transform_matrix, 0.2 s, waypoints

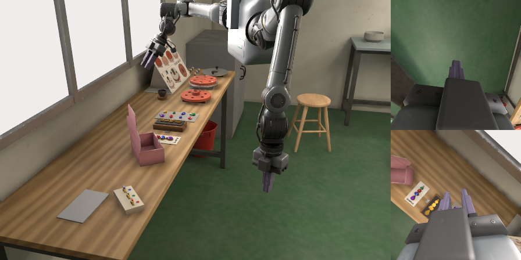R 463 -254 295, 55 10 -83, 38 -91 15, 28. L 185 633 122, 1 -1 -100, 62 -78 2, 0. Base. Camera 603 1534 767, -19 -89 -42, -98 21 -1
right matrix: 0.739 0.381 0.555 0.463 0.398 -0.912 0.096 -0.254 0.543 0.150 -0.826 0.295; gripper: 0.028
left matrix: 0.784 0.620 0.014 0.185 0.620 -0.784 -0.008 0.633 0.006 0.015 -1.000 0.122; gripper: 0.000
base: 0.000 0.000 0.000

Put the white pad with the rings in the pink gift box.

right matrix: 0.742 0.383 0.551 0.458 0.397 -0.912 0.099 -0.251 0.540 0.145 -0.829 0.292
left matrix: 0.784 0.621 0.007 0.178 0.621 -0.784 -0.005 0.637 0.002 0.008 -1.000 0.122
base: -0.033 0.014 0.067
